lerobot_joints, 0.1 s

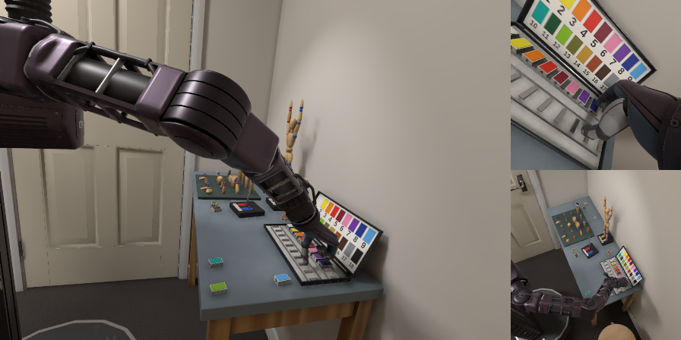R joints 81 50 -115 75 47 -35 74, 595 -326 27, 4 -1 -100, 97 -26 4, 26, tips 13 13 104, 11 68 105, 5 37 62, -9 34 55, -18 33 48. Torso joints 592. Base. Camera 177 -667 345, 52 83 -22, 86 -50 12
{"j1.pos": 81.0, "j2.pos": 50.1, "j3.pos": -115.2, "j4.pos": 75.2, "j5.pos": 46.7, "j6.pos": -34.6, "j7.pos": 74.0, "grip.pos": 33, "thumb_x.pos": 12.7, "thumb_y.pos": 13.1, "thumb_z.pos": 104.4, "index_x.pos": 11.0, "index_y.pos": 67.6, "index_z.pos": 104.6, "middle_x.pos": 4.9, "middle_y.pos": 36.7, "middle_z.pos": 61.9, "ring_x.pos": -8.6, "ring_y.pos": 34.4, "ring_z.pos": 54.6, "little_x.pos": -18.4, "little_y.pos": 32.9, "little_z.pos": 48.4, "t1.pos": 591.8, "forward.pos": 0.0, "left.pos": 0.0, "turn_left.pos": 0.0}

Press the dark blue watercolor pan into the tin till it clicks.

{"j1.pos": 82.1, "j2.pos": 50.0, "j3.pos": -116.0, "j4.pos": 75.1, "j5.pos": 51.3, "j6.pos": -35.4, "j7.pos": 70.1, "grip.pos": 31, "thumb_x.pos": 12.6, "thumb_y.pos": 12.9, "thumb_z.pos": 104.4, "index_x.pos": 13.2, "index_y.pos": 64.7, "index_z.pos": 105.2, "middle_x.pos": 4.9, "middle_y.pos": 36.2, "middle_z.pos": 61.4, "ring_x.pos": -8.6, "ring_y.pos": 33.4, "ring_z.pos": 55.5, "little_x.pos": -18.2, "little_y.pos": 32.9, "little_z.pos": 48.5, "t1.pos": 590.6, "forward.pos": 0.0, "left.pos": 0.0, "turn_left.pos": 0.0}
